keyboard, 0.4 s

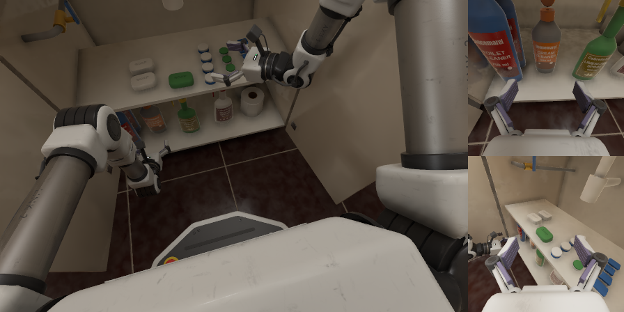R -37 438 509, -88 24 41, 38 -17 91, 96. L -317 777 441, -18 37 91, 98 0 20, 96. Camera 981, 0 89 45, 100 0 0

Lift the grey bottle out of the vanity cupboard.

L> a13 f4 w64 q1
